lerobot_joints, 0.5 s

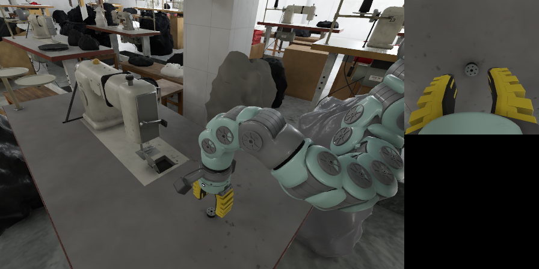R joints -64 7 -36 27 -80 -38 98, 298 322 58, 0 0 -100, 80 60 0, 45. Torso joints 557. Camera -12 413 458, 82 -15 -55, -15 -99 5
{"j1.pos": -64.0, "j2.pos": 7.1, "j3.pos": -36.3, "j4.pos": 26.9, "j5.pos": -80.3, "j6.pos": -38.5, "j7.pos": 98.0, "grip.pos": 52, "t1.pos": 557.2}

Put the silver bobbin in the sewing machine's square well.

{"j1.pos": -64.3, "j2.pos": 6.1, "j3.pos": -33.3, "j4.pos": 26.9, "j5.pos": -73.3, "j6.pos": -38.1, "j7.pos": 99.4, "grip.pos": 50, "t1.pos": 558.1}
